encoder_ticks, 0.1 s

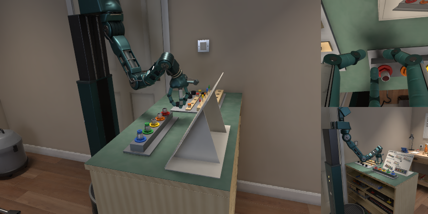R joints 23 29 96 43 -112 120, 513 -106 953, 0 -1 -100, -51 -86 1, 39, tips 0 -28 152, 24 14 152, -24 14 152. Torso joints 706. Base. Camera 905 -1141 1332, -41 85 -33, 91 42 -7
2305,2382,3145,2537,772,3409,39,0,-28,152,24,14,152,-24,14,152,706,0,0,2048

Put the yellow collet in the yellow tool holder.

2230,2357,3181,2540,775,3426,39,0,-28,152,24,14,152,-24,14,152,706,0,0,2048
